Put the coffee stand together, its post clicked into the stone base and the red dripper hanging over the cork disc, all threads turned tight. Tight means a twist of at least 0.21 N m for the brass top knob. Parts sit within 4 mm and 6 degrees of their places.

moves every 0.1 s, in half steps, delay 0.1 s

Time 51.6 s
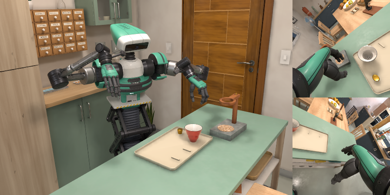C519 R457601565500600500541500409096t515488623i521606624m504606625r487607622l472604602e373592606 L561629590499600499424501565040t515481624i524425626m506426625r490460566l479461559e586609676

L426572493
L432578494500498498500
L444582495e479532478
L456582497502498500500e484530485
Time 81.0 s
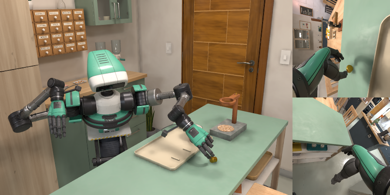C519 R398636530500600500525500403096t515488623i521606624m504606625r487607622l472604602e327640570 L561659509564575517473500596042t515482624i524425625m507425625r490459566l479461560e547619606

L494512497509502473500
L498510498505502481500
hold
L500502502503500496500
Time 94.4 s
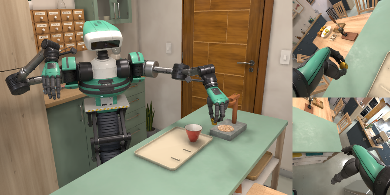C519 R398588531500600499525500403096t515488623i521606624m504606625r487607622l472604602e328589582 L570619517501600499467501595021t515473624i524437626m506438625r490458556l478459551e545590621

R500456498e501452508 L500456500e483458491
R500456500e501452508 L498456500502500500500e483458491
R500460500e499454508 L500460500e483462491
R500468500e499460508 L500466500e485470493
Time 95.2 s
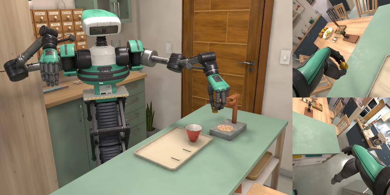C519 R398576530500600500525500403096t515488623i521606624m504606625r487607622l472604602e328574585 L570608517501600500467500594021t515473624i524437626m506438625r490458556l478459551e540579619

R500496498
hold
hold
B499501500
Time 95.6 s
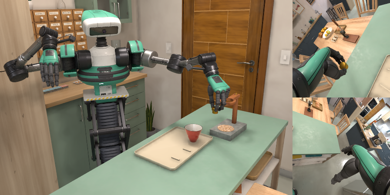C519 R399576530500600499525500403096t515488623i521606624m504606625r487607622l472604602e328575585 L570608517501600500467500594021t515473624i524437626m506438625r490458556l478459551e540579619

B496505500
Li498511496m500509497r500499499 B491512500
R503494505500500500500 B486520500
B482527500
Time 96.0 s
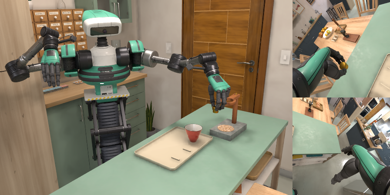C519 R401576533500600500525500403096t515488623i521606624m504606625r487607622l472604602e331575589 L573608520501600500467500594021t515473624i523437625m506438625r490457556l478459551e544579623

B478532500
B475536500
B473538500
B472539500
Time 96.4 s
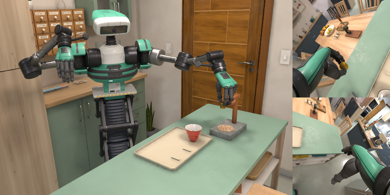C519 R414576548500600500525500403096t515488623i521606624m504606625r487607622l472604602e343574603 L586608535501600500467500594021t515473624i523437625m506438625r490457556l478459551e556579637

B473539500
B474538500
R500500500 B476534501
B479529501
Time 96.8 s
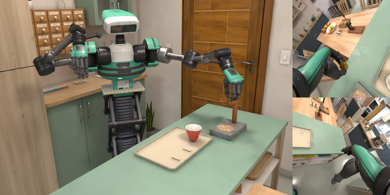C519 R427576563500600499525500403096t515488623i521606624m504606625r487607622l472604602e356575617 L599608550501600500467500594021t515473624i523437625m506438625r490457556l478459551e568579651

B484524500
B488517500
B494509500
hold
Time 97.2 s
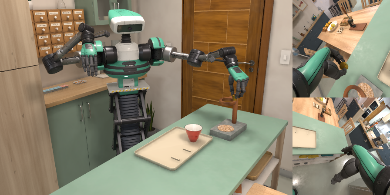C519 R434575570500600499525499403096t515488623i521606624m504606625r487607622l472604602e362575624 L606608557501600500467501594021t515473624i523437625m506438625r490457556l478459551e574579658

hold
hold
hold
hold
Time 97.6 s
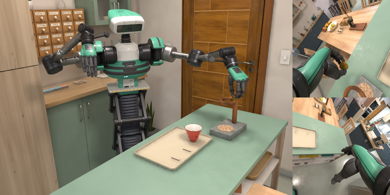C519 R433576569500600500525500403096t515488623i521606624m504606625r487607622l472604602e362575624 L605608556501600500467500594021t515473624i523437625m506438626r490457556l478459551e574579658

hold
hold
hold
L501498506500490500500
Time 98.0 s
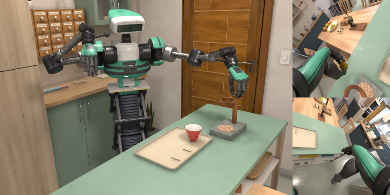C519 R433576569500600500525500403096t515488623i521606624m504606625r487607622l472604602e362575624 L605608556501600500467500594021t515473624i523437625m506438626r490457556l478459551e575579658

L506496515500480500500
L510494524500472500500
L511494530500466500500
L511496532500460500500
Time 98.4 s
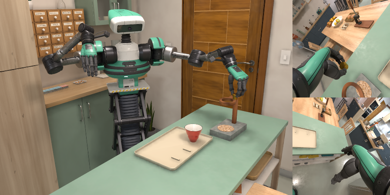C519 R433576569500600500525500403096t515488623i521606624m504606625r487607622l472604602e362575624 L607607561501600500450501586021t515473624i523437625m506438626r490457556l478459551e578580662

L509496530500460500500
L509494528500460500500
L511494530500460500500
L511496532502462500500
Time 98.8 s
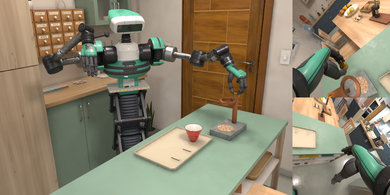C519 R433576569500600500525500403096t515488623i521606624m504606625r487607622l472604602e362575624 L609606567501600499426501568021t515473624i523437625m506438626r490457556l478459551e580581666

L511496532502462500500
L511496530500460500500t501480494
L511496530500460500500
L511498530502460500500
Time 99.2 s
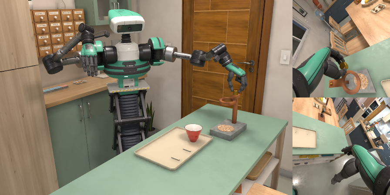C519 R433576569500600500525500403096t515488623i521606624m504606625r487607622l472604602e362575624 L612606574501600499410501543021t515473624i523437625m506438626r490457556l478459551e581581667

L511498530502462500500
L509498530500462500500e500492498
L511498530500460500500
L511496532500460500500
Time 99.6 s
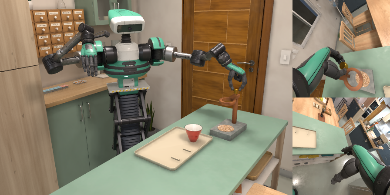C519 R433576569500600500525500403096t515488623i521606624m504606625r487607622l472604602e362574624 L614606580501600500401501516021t515473624i523437625m506437626r490457556l478459551e581581667

L511498530500460500500
L511500530500460500500
L511500530502462500500
L511500530502462500500
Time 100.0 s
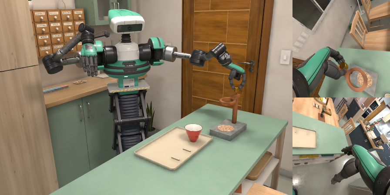C519 R433576569500600500525500403096t515488623i521606624m504606625r487607622l472604602e362574624 L617606586501600500401501487021t515473624i523437625m506437626r490457556l478459551e580581665

L511500530500460500500
L511500530500460500500
L509502530500460500500e499484496
L509504530500462500500e506464503
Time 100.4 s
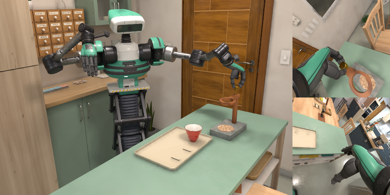C519 R433576569500600500525500403096t515488623i521606624m504606625r487607622l472604602e362575624 L619607593501600499411500455021t515473624i523437625m506437626r490457556l478459551e579579664

L511506532500462500500e507454505
L511508530500462502500e502456502
L511510528500462502500e496464497
L508510522500472500500e497482493
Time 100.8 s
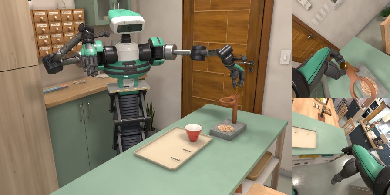C519 R433576569500600500525500403096t515488623i521606624m504606625r487607622l472604602e362574624 L621609599500600499424500435021t515473624i523437625m506437626r490457556l478459551e579571665

L506510515502482500500e497492495
L503506509
L501502504500496500500
hold
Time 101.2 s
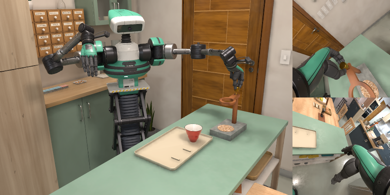C519 R433576569500600500525500403096t515488623i521606624m504606625r487607622l472604602e362575624 L622610601501600500430500428021t515473624i523437625m506437626r490457556l478459551e579570664

hold
hold
L498506502
L497512504
L499514504
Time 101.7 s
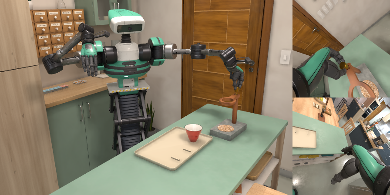C519 R433576569500600500525500403096t515488623i521606624m504606625r487607622l472604602e362575624 L622612601501600500430500428021t515473624i523437625m506437626r490457556l478459551e580571665

L500514502
L500512500
L498512500
hold
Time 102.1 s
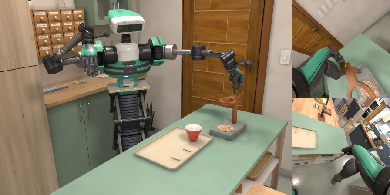C519 R433576569500600500525500403096t515488623i521606624m504606625r487607622l472604602e362575624 L622615601501600500430500428021t515473624i523437625m506438626r490457556l478459551e580572665

L500502502
hold
hold
L500500500500508500500
L500502500500542500500
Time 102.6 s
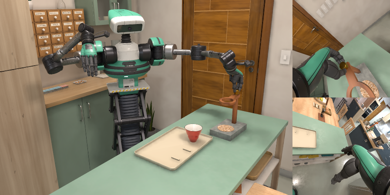C519 R433576569500600500525500403096t515488623i521606624m504606625r487607622l472604602e362575624 L622615601501600500429500430021t515473624i523437625m506438626r490457556l478459551e580572666

L502502500500580500500
L500500502500598500500
L500500502500602502500
L500502500500604502500
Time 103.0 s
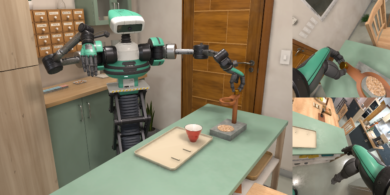C519 R433576569500600500525500403096t515488623i521606624m504606625r487607622l472604602e362575624 L622615601500600500401500486021t515473624i523437625m506438625r490457556l478459551e589573684

L500500500500604500500
L498500500500602500500
L498500500498602500500
L498500502498604502500
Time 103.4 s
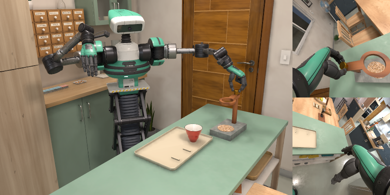C519 R433576569500600500525500403096t515488623i521606624m504606625r487607622l472604602e362575624 L622615601501600500418500557021t515473624i523437625m506438626r490457556l478459551e592574701

L498502502500604502500
L500502502500604500500
L500500502498602500500
L500500502498602502500
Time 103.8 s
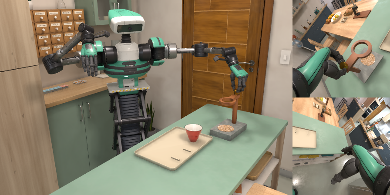C519 R433576569500600500525500403096t515488623i521606624m504606625r487607622l472604602e362575624 L622615601501600501479500598021t515472624i523436625m506437626r490457556l478459551e592574705

L500502502500604502500
L500502500500604500500
L500500500500596500500
L498500502500562502500
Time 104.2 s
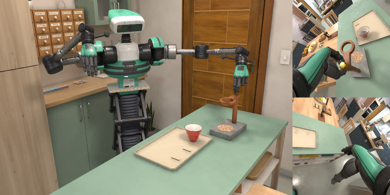C519 R433576569500600500525500403096t515488623i521606624m504606625r487607622l472604602e362575624 L622615601501600500550500586021t515472624i523436625m506437626r490457556l478459551e590575689

L498500502500524502500
hold
hold
L500500502500496500500t501486496i499509498m500508497
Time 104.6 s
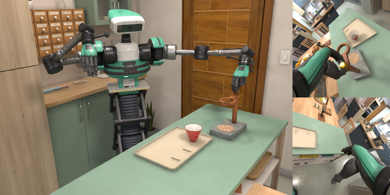C519 R433576569500600500525500403096t515488623i521606624m504606625r487607622l472604602e362575624 L622615601500600499559501581021t515472624i523437625m506437626r490457556l478459551e589575685

L500500500500492500500t501495499i500503499m500503499
L500500500500490500500t500501500i500499500m500499500
L500502500500482500500i500498500
L502502502500450500500t501501500i500498500m500498500
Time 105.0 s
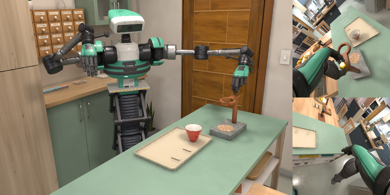C519 R433576569500600500525500403096t515488623i521606624m504606625r487607622l472604602e362575624 L622615601500600499552500585024t514475624i524435625m506436626r490457556l478459551e590576688

L502500502500414500500t501502500i500497500m500498500
L500498502500400500500t501505500i500494500m500493500r500501501l500501501
L500498502498400500500t500504500i500494500m500493499r500501502l501502503
L498498500498402500500t500502500i500496500r500502506l500502505
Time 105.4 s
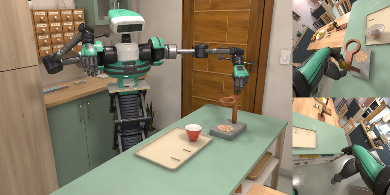C519 R433576569500600500525500403096t515488623i521606624m504606625r487607622l472604602e362575624 L622615602501600500489500599034t515478624i524430626m506430626r490458557l478460552e592575704

L498500498498402500500i500499500m500498500r500501504l500501503
L500500498500400500500t500499500r500503504l500500502
L502500498500394500500r500502503l501500502e500498464
L500498498500392500500r500501503
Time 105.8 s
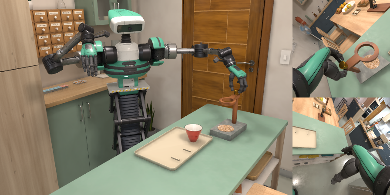C519 R433576569500600500525500403096t515488623i521606624m504606625r487607622l472604602e362575624 L622615601500600500425500566035t515478624i524428626m506428626r490461562l478461556e592575703

L500496500500392498500
L500498500500390498500r500499502l500500502e487500412
L500498500502390500500
L498498500502410500500l500500502
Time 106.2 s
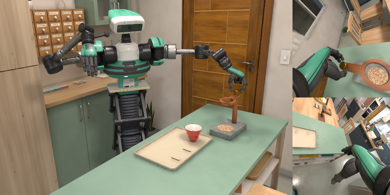C519 R433576569500600500525500403096t515488623i521606624m504606625r487607622l472604602e362574624 L622615601500600498400500493035t515478624i524428626m506428626r490460565l479461558e589575686

L496502501502438500500r500499501
L498502502502464500500
L500500502r500500501
hold
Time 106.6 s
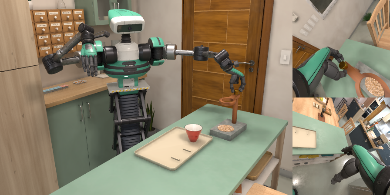C519 R433576569500600500525500403096t515488623i521606624m504606625r487607622l472604602e362574624 L622615601500600499407500463035t515478624i524428626m506428626r490460566l479461559e586575677

hold
L500500500i500501500m501501500
L500500500500502500500t500496500i500506500m501506500
L500500500500506500500
L500500500500510500500t500496500i500506500m500506500
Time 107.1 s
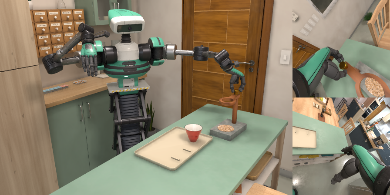C519 R433576569500600500525500403096t515488623i521606624m504606625r487607622l472604602e362574624 L622615602500600499407500464030t515476624i524432626m507431626r490460566l479461559e587575678

L500500500500518500500t500496500i500504500m500505500
L502500500500552500500t500498499i500502499m500502499
L500500500500590500500t501490498i499505498m499504498r500500498l500500498
L500500502500610500500t501483495i499508497m499507496r500500497
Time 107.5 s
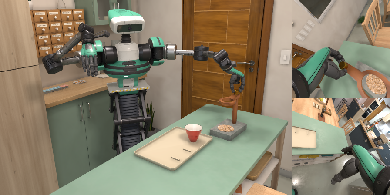C519 R433576569500600500525500403096t515488623i521606624m504606625r487607622l472604602e362574624 L622616601500600499400500491025t516475624i524435625m507435625r490460566l479461559e590576688

L500500502500616500500t500481495i499509498m499508497l501500497
L500500502500616500500t500481495i499509498m500509497r500500497
L500498502498614500500r500500497l501499498
L500498500498606500500t499483495i498510497l501499498
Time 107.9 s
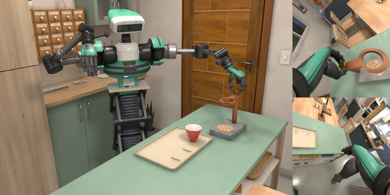C519 R433576569500600500525500403096t515488623i521606624m504606625r487607622l472604602e362574624 L622616601500600501427500568022t516472624i524436625m506435625r490460563l479461556e592575704

L502500500498600500500r500500497l500500498
L502500500498598502500l500500498e502498490
L502498500498598502500r500500497l500500498
L500498500500600500500
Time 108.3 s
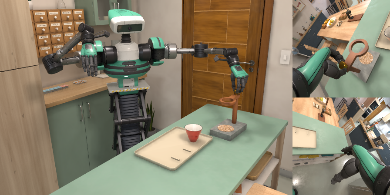C519 R433576569500600500525500403096t515488623i521606624m504606625r487607622l472604602e362574624 L622616601501600500491500600022t516472624i524436625m506435625r491460560l479460554e592575703

L500498500500602500500r499499498l500499498
L500498498500594502500
L500498500498560502500
L498498500t498483494r500499499l500499499
